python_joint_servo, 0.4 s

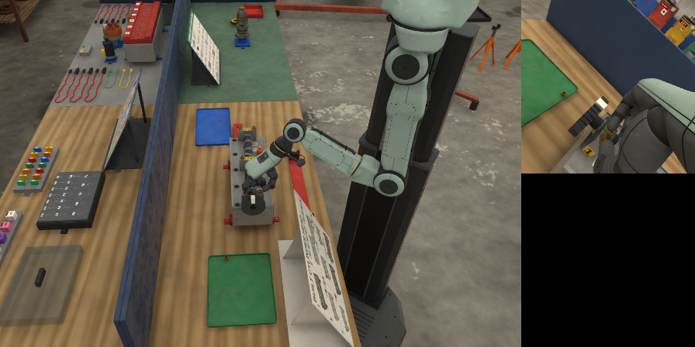R joints 78 -12 122 23 -81 -37, 245 -344 183, 0 0 -100, 78 -62 1, 7, tips 23 38 129, 24 75 131, 8 52 90, -13 48 79. Torso joints 838. Base. Camera 1145 248 1247, -62 -41 -67, -56 83 2
arm.servo_j([1.369, -0.203, 2.137, 0.403, -1.418, -0.652])
arm.gripper.move(0.007)
arm.move_thumb(0.023, 0.038, 0.129)
arm.move_index(0.024, 0.075, 0.131)
arm.move_middle(0.008, 0.052, 0.090)
arm.move_ring(-0.013, 0.048, 0.079)
torso.move(0.838)
base.move(0.000, 0.000, 0.000)

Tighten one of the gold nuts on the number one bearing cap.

arm.servo_j([1.368, -0.207, 2.141, 0.402, -1.417, -0.650])
arm.gripper.move(0.006)
arm.move_index(0.023, 0.075, 0.131)
arm.move_middle(0.008, 0.053, 0.089)
arm.move_ring(-0.013, 0.048, 0.080)
